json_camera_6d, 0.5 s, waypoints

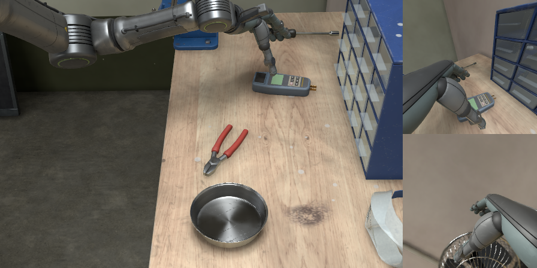R 292 297 344, 63 -64 43, 75 38 -54, 114, tips 18 -13 147, 25 124 148, 5 125 149, -15 125 145, -33 123 122. L 187 -201 1298, 52 67 53, -30 73 -62, 114, tips 18 13 147, 25 -124 148, 5 -125 149, -15 -125 145, -33 -123 122. Camera 833, -4 -75 -66
{"right": {"position": [0.292, 0.297, 0.344], "rotation": [-0.183, -0.667, -0.722, 0.752, 0.379, -0.540], "gripper": 0.114, "thumb": [0.018, -0.013, 0.147], "index": [0.025, 0.124, 0.148], "middle": [0.005, 0.125, 0.149], "ring": [-0.015, 0.125, 0.145], "little": [-0.033, 0.123, 0.122]}, "left": {"position": [0.187, -0.201, 1.298], "rotation": [0.799, -0.164, -0.579, -0.298, 0.728, -0.617], "gripper": 0.114, "thumb": [0.018, 0.013, 0.147], "index": [0.025, -0.124, 0.148], "middle": [0.005, -0.125, 0.149], "ring": [-0.015, -0.125, 0.145], "little": [-0.033, -0.123, 0.122]}}

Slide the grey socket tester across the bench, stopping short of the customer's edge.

{"right": {"position": [0.291, 0.296, 0.344], "rotation": [-0.185, -0.667, -0.722, 0.751, 0.378, -0.541], "gripper": 0.114, "thumb": [0.018, -0.013, 0.147], "index": [0.025, 0.124, 0.148], "middle": [0.005, 0.125, 0.149], "ring": [-0.015, 0.125, 0.145], "little": [-0.033, 0.123, 0.122]}, "left": {"position": [0.198, -0.197, 1.303], "rotation": [0.812, -0.188, -0.552, -0.257, 0.734, -0.629], "gripper": 0.114, "thumb": [0.018, 0.013, 0.147], "index": [0.025, -0.124, 0.148], "middle": [0.005, -0.124, 0.149], "ring": [-0.015, -0.125, 0.145], "little": [-0.033, -0.123, 0.122]}}
